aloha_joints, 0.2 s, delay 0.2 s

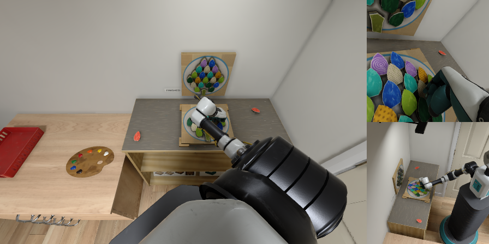R joints 3 31 81 -6 -89 97, 347 -552 51, 0 0 -100, -17 -98 0, 0, tips 21 44 80, 18 48 125, 6 43 75, -10 40 66, -22 38 60. Torso joints 451. Base. Head -40 52. Camera 47 -54 746, 47 -39 -79, -64 -77 0
[0.051, 0.546, 1.410, -0.099, -1.557, 1.696, 0.00, 0.021, 0.044, 0.080, 0.018, 0.048, 0.125, 0.006, 0.043, 0.075, -0.010, 0.040, 0.066, -0.022, 0.038, 0.060, 0.451, 0.000, 0.000, 0.000, -0.699, 0.907]

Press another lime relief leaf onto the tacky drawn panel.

[0.148, 0.428, 1.358, -0.222, -1.586, 1.668, 0.00, 0.021, 0.044, 0.080, 0.017, 0.048, 0.125, 0.006, 0.043, 0.075, -0.010, 0.040, 0.066, -0.022, 0.038, 0.060, 0.451, 0.000, 0.000, 0.000, -0.698, 0.906]
